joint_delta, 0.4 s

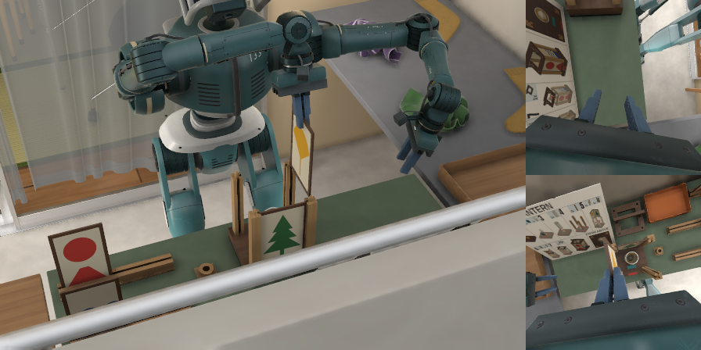R joints 128 3 -88 87 -71 94 87, 394 71 402, 33 -1 -94, -4 -100 0, 4. L joints 104 79 -103 103 -68 89 -86, 384 361 188, -12 -32 -94, -94 34 0, 42. Torso joints 374. Base. Camera 1559 -474 1378, -70 27 -66, 36 93 0

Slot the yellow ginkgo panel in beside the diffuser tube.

R494500495508494492506496 B500500500
